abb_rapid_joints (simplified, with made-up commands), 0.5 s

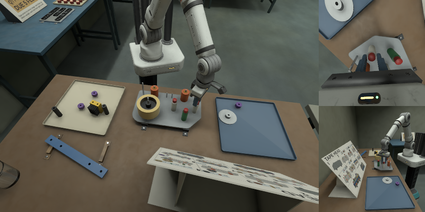R joints -14 27 108 0 46 -25, 549 124 115, 0 0 -100, 63 -78 0, 29. Torso joints 585. Base. Camera 980 -186 721, -59 16 -79, 24 97 2
MoveAbsJ [-14.2,26.7,107.6,-0.1,45.8,-24.5], v10, fine, tool0;
g_MoveTo 28.9;
Set_torso [584.5];
Set_base [0.0,0.0,0.0];

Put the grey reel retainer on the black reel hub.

MoveAbsJ [-18.4,27.2,100.3,-0.1,52.5,-20.3], v150, fine, tool0;
g_MoveTo 45.9;
Set_base [-0.2,0.0,0.0];
